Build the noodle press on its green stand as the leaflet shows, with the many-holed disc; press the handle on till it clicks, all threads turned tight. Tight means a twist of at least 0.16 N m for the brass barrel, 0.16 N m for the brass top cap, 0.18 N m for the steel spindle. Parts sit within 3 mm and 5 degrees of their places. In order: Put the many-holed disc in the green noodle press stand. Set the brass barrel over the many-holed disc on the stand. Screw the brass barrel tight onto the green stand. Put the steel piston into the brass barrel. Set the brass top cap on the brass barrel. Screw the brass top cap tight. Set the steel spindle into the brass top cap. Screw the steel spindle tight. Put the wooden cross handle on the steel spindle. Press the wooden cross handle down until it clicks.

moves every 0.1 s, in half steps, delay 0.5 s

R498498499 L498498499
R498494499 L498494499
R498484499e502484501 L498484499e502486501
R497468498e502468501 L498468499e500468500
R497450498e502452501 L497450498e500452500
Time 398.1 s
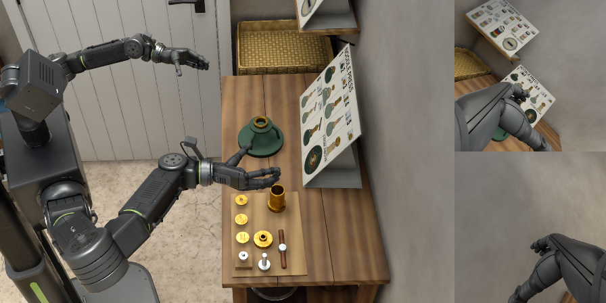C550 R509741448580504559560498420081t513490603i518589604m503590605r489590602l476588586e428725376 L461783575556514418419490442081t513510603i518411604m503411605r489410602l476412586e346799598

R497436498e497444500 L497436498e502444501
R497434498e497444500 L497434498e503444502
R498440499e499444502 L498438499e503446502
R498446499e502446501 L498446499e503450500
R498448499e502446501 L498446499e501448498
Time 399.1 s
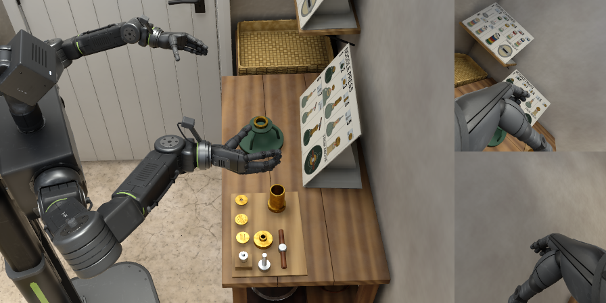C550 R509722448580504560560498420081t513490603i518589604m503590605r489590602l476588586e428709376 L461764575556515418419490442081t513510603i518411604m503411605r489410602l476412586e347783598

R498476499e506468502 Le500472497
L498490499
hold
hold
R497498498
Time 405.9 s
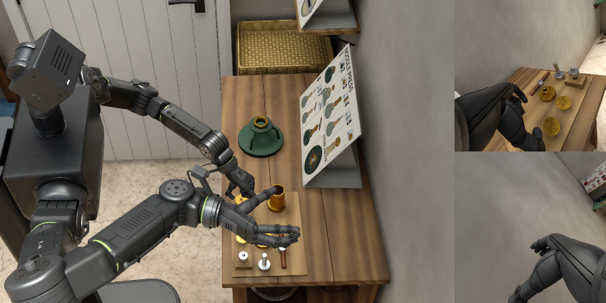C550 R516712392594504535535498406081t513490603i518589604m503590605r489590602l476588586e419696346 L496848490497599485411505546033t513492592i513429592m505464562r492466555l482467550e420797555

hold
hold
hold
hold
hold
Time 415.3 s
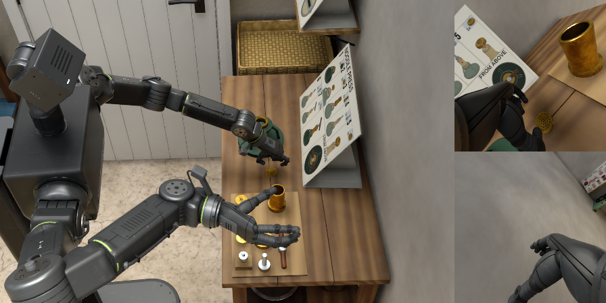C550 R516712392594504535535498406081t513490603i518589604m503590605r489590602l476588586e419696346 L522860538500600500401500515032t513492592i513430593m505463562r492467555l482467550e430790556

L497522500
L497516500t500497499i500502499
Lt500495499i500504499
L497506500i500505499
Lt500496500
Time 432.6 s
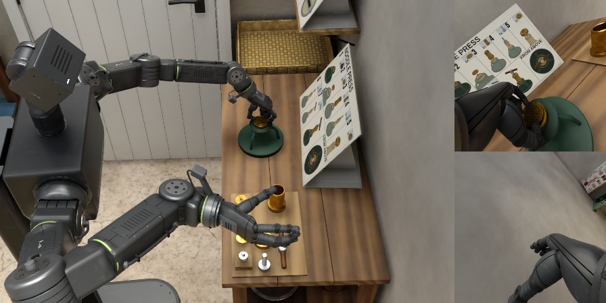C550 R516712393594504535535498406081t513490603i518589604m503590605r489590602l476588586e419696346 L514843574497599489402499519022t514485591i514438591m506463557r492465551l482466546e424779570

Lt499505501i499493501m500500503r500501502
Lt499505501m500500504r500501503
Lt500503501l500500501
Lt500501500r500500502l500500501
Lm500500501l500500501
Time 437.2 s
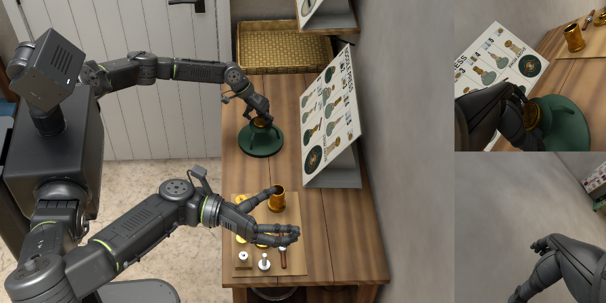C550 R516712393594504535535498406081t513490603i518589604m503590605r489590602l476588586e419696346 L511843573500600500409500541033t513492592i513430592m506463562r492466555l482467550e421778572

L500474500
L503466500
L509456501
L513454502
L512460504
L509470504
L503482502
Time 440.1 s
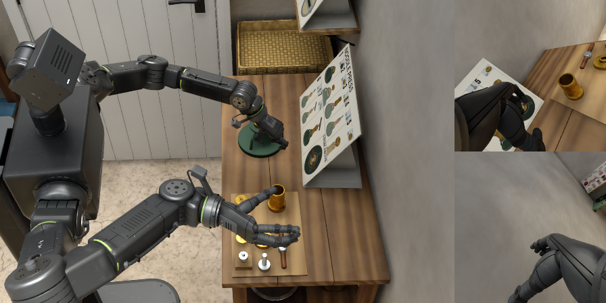C550 R516712393594504535535498406081t513490603i518589604m503590605r489590602l476588586e419696346 L521828526499600500409499541033t513492592i513430592m506463562r492466555l482467550e431779565

L501528471
L500522490
L498512499
L497504500
hold
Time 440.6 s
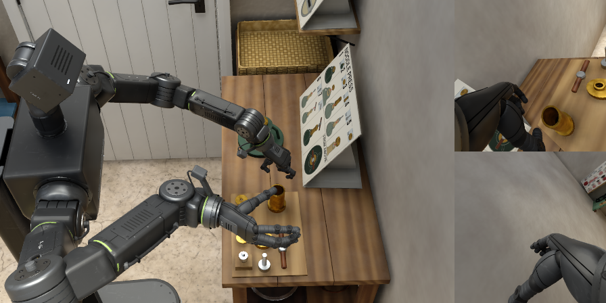C550 R516712392594504535535498406081t513490603i518589604m503590605r489590602l476588586e419696346 L524833503500600500409500541033t513492592i513430592m506463562r492466555l482467550e439785553

hold
hold
hold
hold
hold
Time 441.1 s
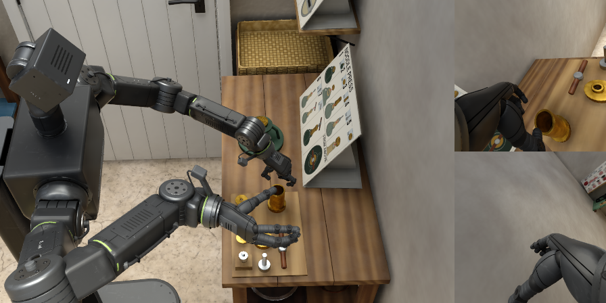C550 R516712392594504535535498406081t513490603i518589604m503590605r489590602l476588586e419696346 L524836502500600500409500541033t513492592i513430592m506463562r492466555l482467550e439787551

hold
L498500503
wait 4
Lt500501503i500497504m499500504
Lt501506509i502491510m499497519
Lt502512511i504486511m499479536
Lt500516508i504486507m500459537
Lt500511503i505494503m501451524
Lm501467508
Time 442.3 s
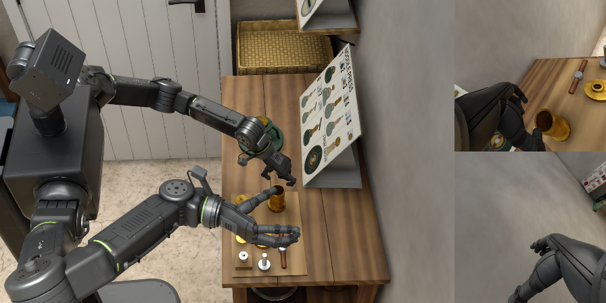C550 R516712392594504535535498406081t513490603i518589604m503590605r489590602l476588586e419696346 L524836503500600500409500541034t513493592i513429593m505463563r492466555l482467550e439787551

Lt499503500i503498500m501482501
hold
hold
L497502500t500493501i500505501m500502499
L497508500t500490501i500512501m500508499
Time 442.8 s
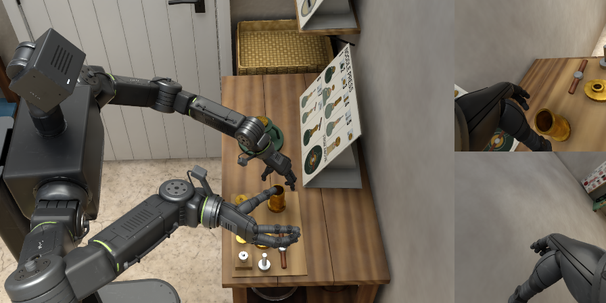C550 R516712392594504535535498406081t513490603i518589604m503590605r489590602l476588586e419696346 L524836503500600500409500541081t514509603i518413604m505417606r492466555l482467550e439787551

L497520500t500491501i500508501m500512500
L499528502t500493500i500505500m500506500
L499534502t500495500i500504500m500506500
L499534502t500495500i500503500m500501500
L497534500t500488500i500507500m500506500r500500499l501500498
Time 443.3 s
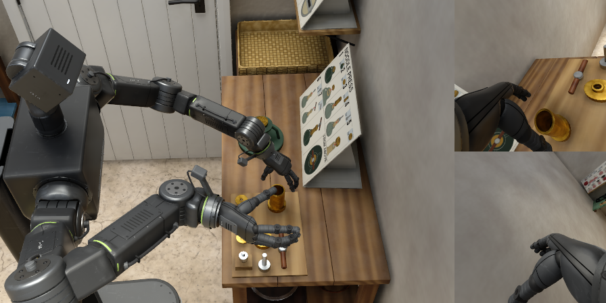C550 R516712392594504535535498406081t513490603i518589604m503590605r489590602l476588586e419696346 L524836503500600500409500541077t513505604i520416605m505414605r492466555l482467550e439787551

L497530500t500497500i500501500m500501500r500500501l501500500
L497524500t500502500m500501500
L497516500r500500501l500500501
hold
hold
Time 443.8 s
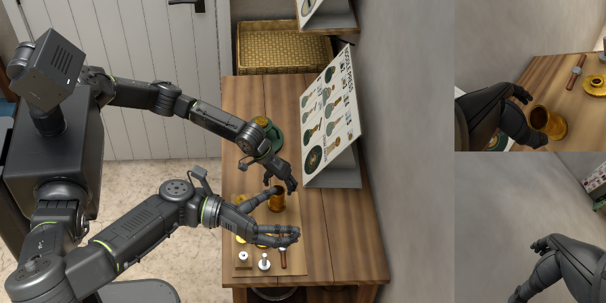C550 R516712392594504535535498406081t513490603i518589604m503590605r489590602l476588586e419696346 L524843503500600500409500541059t513495604i520424605m505423605r492466555l482467550e439789549

hold
Lt500496500i500503500m500503500
Lt500494500i500505500m500505500
L499500502t500494500i500505500m500505500
Lt500495500i500505500m500505500
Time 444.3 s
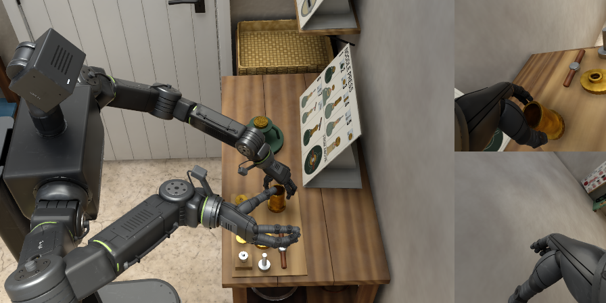C550 R516712392594504535535498406081t513490603i518589604m503590605r489590602l476588586e419696346 L524847503500600500409500541060t513497604i520424605m505424605r492467556l482467550e438790548

Lt500495500i500505500m500505500
Lt500500501i500505500m500505500
Lt500501500i500505500m500505500
Li500505500m500505500
Li501500500m500505500
Lt500499500i500501500m500501500
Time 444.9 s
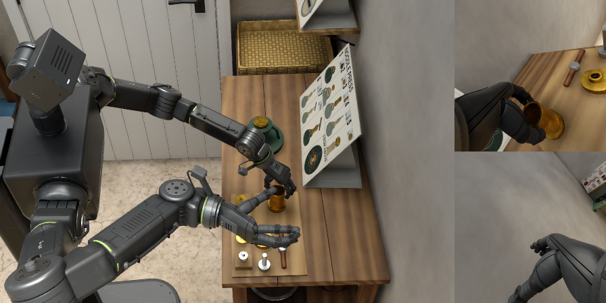C550 R516712392594504535535498406081t513490603i518589604m503590605r489590602l476588586e419696346 L524847503500600500409500541046t513490604i520432605m505432605r492467556l482467550e438790548

Lt500490499i499504499m500503499r500500499l500500499
Lt501481498i499509499m500507498r500500497l500500498
Lt501476496i499511498m500511497l501500498
Lt501478496i499511498l501500498
Lt501477495i499514497m500513496r500500498l501500498
Lr500500498l500500498
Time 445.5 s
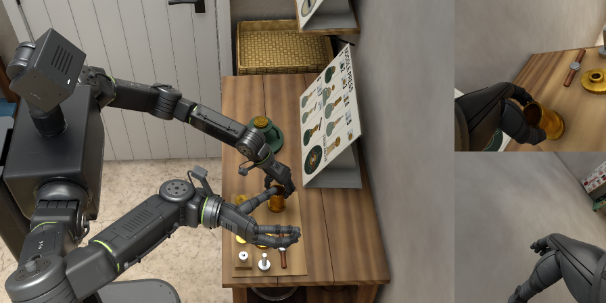C550 R516712392594504535535498406081t513490603i518589604m503590605r489590602l476588586e419696346 L524847503500600500409500541042t513490604i520435605m505436605r492467555l482467550e438790548

Lr500500498l500500498
Li498513498r500500498l500500498
hold
Lr500500498l500499498
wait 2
L497492500500496500500r499499499l500499499
L497484500500490500500
L497468500500478500500
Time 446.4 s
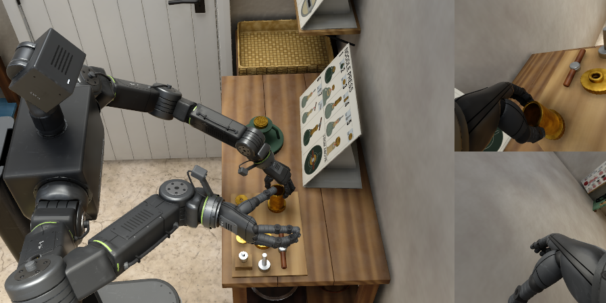C550 R516712392594504535535498406081t513490603i518589604m503590605r489590602l476588586e419696346 L524847503500600500409500541040t513489604i520436605m505437605r492467549l482466544e438790548

L497452500500468500500
L496440512500460500500m499512497r500499499l500499499e499496509
L493438527500454500500e497492515
L492434553501452498500
L487438577500450500500
L484440599500452500500
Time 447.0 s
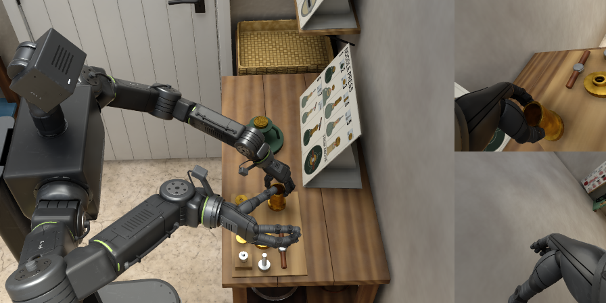C550 R516712393594504535535498406081t513490603i518589604m503590605r489590602l476588586e419696346 L524843503500600500405500531040t512489604i520437606m505437605r491466548l482466543e438790548

L481444609500452500500t502476495r500499499
L481442614500452500500
L481440614502450501500
L482438612502450501500e485462546
L482438612502450501500e491442555
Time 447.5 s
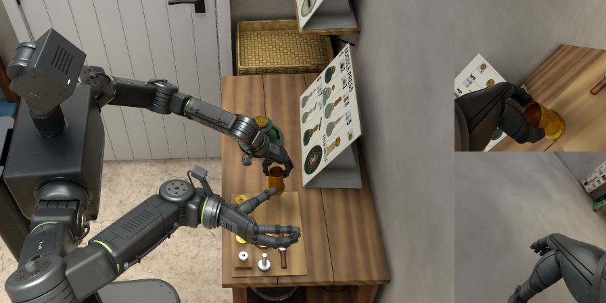C550 R516712392594504535535498406081t513490603i518589604m503590605r489590602l476588586e419696346 L522830517500600500400500493040t512489604i520437606m504437605r492465547l482465543e435788554

L482446615500450500500e493424561
L483458618500450500500e490420559
L480474621500452500500e489424551
L479488623502452501500e487438540
L479500615502452501500e492448529
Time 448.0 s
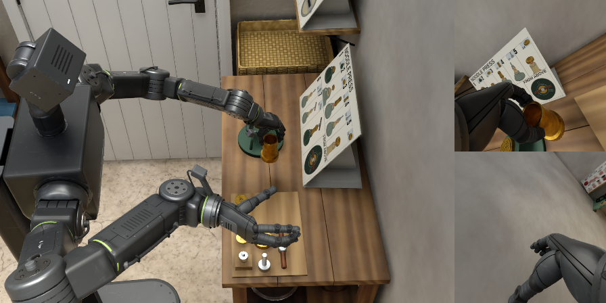C550 R516712393594504535535498406081t513490603i518589604m503590605r489590602l476588586e419696346 L519818540500600500409500458040t512489604i520437606m504437605r492464547l482465542e430782564

L481508602500450500500e498466516
L487516574500454500500e508482503
L490522549500458500500e516494494
L495522524502468501500e520498489
L497516508503478500500e520498489
